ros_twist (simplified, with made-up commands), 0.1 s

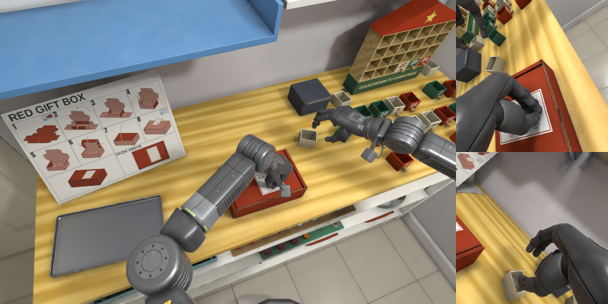R 571 -277 153, 39 15 -91, 85 33 42, 40, tips 15 19 125, 23 74 125, 7 74 125, -10 40 66, -21 39 59. L 497 -76 81, 0 13 -99, -15 98 13, 0, tips 14 -39 124, 23 -47 124, 6 -49 124, -10 -41 61, -22 -40 55. Base. Camera 207 198 795, 51 -23 -83, -38 -93 2

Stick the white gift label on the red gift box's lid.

right_twist: {linear: {x: 0.000, y: 0.000, z: 0.000}, angular: {x: 0.00, y: 0.00, z: 0.00}}
right_gripper: {position: 0.040}
right_thumb: {thumb_x: 0.000, thumb_y: 0.000, thumb_z: 0.000}
right_index: {index_x: 0.000, index_y: 0.000, index_z: 0.000}
right_middle: {middle_x: 0.000, middle_y: 0.000, middle_z: 0.000}
right_ring: {ring_x: 0.000, ring_y: 0.000, ring_z: 0.000}
right_little: {little_x: 0.000, little_y: 0.000, little_z: 0.000}
left_twist: {linear: {x: -0.002, y: 0.002, z: -0.004}, angular: {x: 0.00, y: 0.00, z: 0.00}}
left_gripper: {position: 0.000}
left_thumb: {thumb_x: 0.000, thumb_y: 0.000, thumb_z: 0.000}
left_index: {index_x: 0.005, index_y: -0.010, index_z: 0.004}
left_middle: {middle_x: 0.000, middle_y: 0.000, middle_z: 0.000}
left_ring: {ring_x: 0.000, ring_y: 0.000, ring_z: 0.000}
left_little: {little_x: 0.000, little_y: 0.000, little_z: 0.000}
cmd_vel: {linear: {x: 0.000, y: 0.000}, angular: {z: 0.00}}
